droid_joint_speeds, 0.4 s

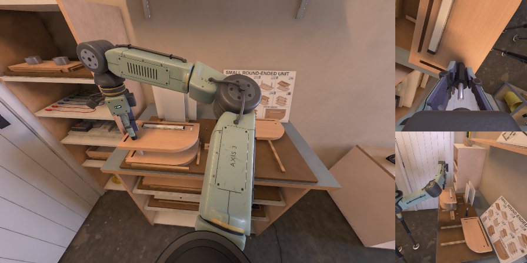R joints 16 117 -76 95 119 -100 149, 602 291 174, 0 0 -100, -90 -44 0, 20. Torso joints 600. Base. Head 5 40. Camera 241 7 489, 76 7 -64, 9 -100 0

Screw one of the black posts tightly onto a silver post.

[0.00, -0.01, 0.01, 0.00, -0.01, -0.01, 0.37, 1.00, -0.001, 0.000, 0.000, 0.000, 0.00, 0.00]
